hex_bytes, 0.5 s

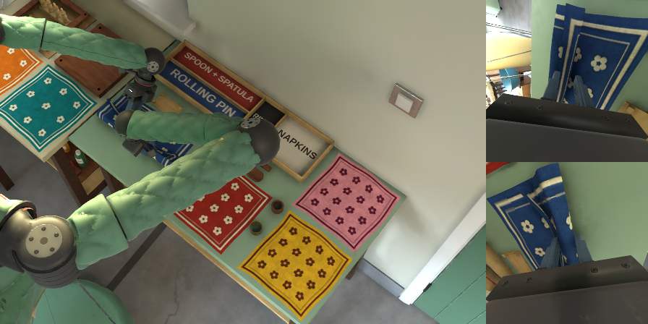R -308 1787 1003, 13 98 16, -63 21 -75, 29. L -371 1766 1119, -40 78 -48, 50 63 60, 28. Base. Camera 1809, 0 88 47, 100 0 0

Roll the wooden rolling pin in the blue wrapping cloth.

800800800800800800D2D81172177B4C57FC805A48800800800
